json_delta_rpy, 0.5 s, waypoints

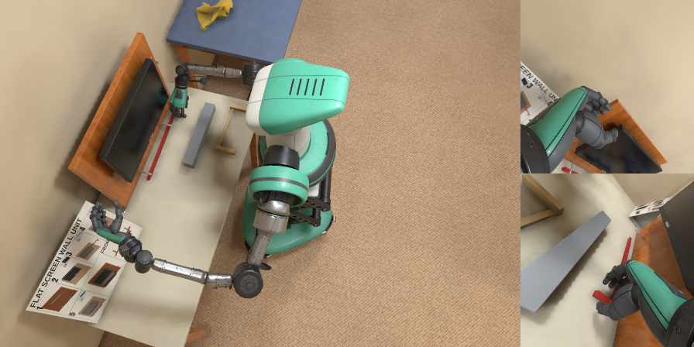R 542 -289 773, 10 -2 -100, 12 99 -1, 36, tips 15 21 125, 21 72 126, 4 72 125, -12 73 122, -27 75 109. L 574 325 1201, 28 -96 4, -96 -27 3, 38, tips 15 -20 124, 21 -73 125, 4 -73 126, -13 -73 122, -27 -75 109. Base. Camera 26 576 2302, 6 -35 -93, -99 -13 -2

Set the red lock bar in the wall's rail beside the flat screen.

{"right": {"position": {"x": 11.8, "y": 2.2, "z": -32.9}, "rotation": {"roll": -0.6, "pitch": 0.0, "yaw": -0.5}, "thumb": {"thumb_x": -0.1, "thumb_y": 0.2, "thumb_z": 0.0}, "ring": {"ring_x": 0.0, "ring_y": -0.1, "ring_z": 0.0}, "little": {"little_x": 0.3, "little_y": 0.1, "little_z": 0.0}}, "left": {"position": {"x": 0.2, "y": 0.1, "z": -0.2}, "grip": 0.40, "thumb": {"thumb_x": 0.2, "thumb_y": -0.1, "thumb_z": 0.0}, "index": {"index_x": 0.0, "index_y": 0.2, "index_z": 0.0}, "middle": {"middle_x": 0.0, "middle_y": -0.1, "middle_z": 0.0}, "ring": {"ring_x": 0.0, "ring_y": -0.2, "ring_z": 0.1}, "little": {"little_x": 0.0, "little_y": 0.7, "little_z": 0.0}}, "base": {"forward": 0.1, "left": 0.0, "turn_left": 0.0}}
